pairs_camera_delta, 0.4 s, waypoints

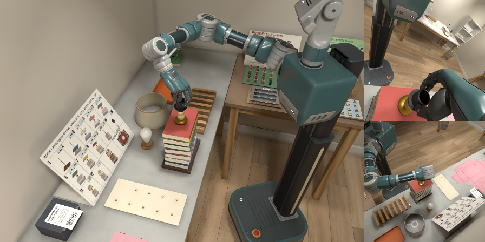R -5 -81 1127, 3 72 70, 74 45 -50, 31, tips 14 23 124, 24 69 125, 7 70 125, -10 40 62, -21 40 55. Base. Camera 1054, -1 -72 -69

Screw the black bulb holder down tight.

position x=+2 y=+1 z=-2 rotation rx=+1.2 ry=+34.0 rz=+32.8 grip=-15 thumb thumb_x=+1 thumb_y=+9 thumb_z=-2 index index_x=+0 index_y=-3 index_z=-1 middle middle_x=+0 middle_y=-6 middle_z=-2 ring ring_x=+0 ring_y=+0 ring_z=-3 little little_x=+0 little_y=+0 little_z=-2 | base forward=+0 left=+0 turn_left=+0.0
